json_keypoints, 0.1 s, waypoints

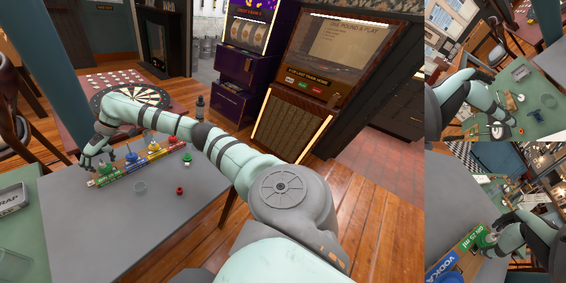R 581 -140 68, 2 2 -100, 4 100 2, 49, tips 13 9 105, 18 69 106, 3 70 105. L 516 206 284, 0 0 -100, -100 0 0, 81, tips 13 10 103, 18 -89 104, 3 -90 105. Base. Head -52 37. Camera 119 -69 514, 40 -63 -67, -78 -61 11
{"right": {"points": [578.9, -142.7, 187.7, 579.7, -174.8, 67.1, 582.4, -106.2, 68.4], "thumb": [12.8, 8.5, 105.0], "index": [18.1, 69.3, 105.6], "middle": [3.2, 70.3, 105.4]}, "left": {"points": [516.1, 205.4, 403.7, 465.5, 205.5, 283.8, 566.1, 205.6, 283.6], "thumb": [12.7, 10.3, 103.3], "index": [17.8, -89.0, 104.3], "middle": [3.4, -89.5, 105.2]}, "base": [0.0, 0.0, 0.000], "head": [-0.914, 0.648]}

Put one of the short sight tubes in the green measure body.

{"right": {"points": [579.5, -142.6, 189.0, 579.6, -175.7, 68.5, 582.2, -106.3, 69.5], "thumb": [12.9, 8.0, 105.0], "index": [18.1, 69.6, 105.6], "middle": [3.2, 70.5, 105.3]}, "left": {"points": [516.1, 205.9, 403.5, 465.6, 205.8, 283.6, 566.2, 205.9, 283.5]}, "base": [0.3, 0.0, 0.000]}
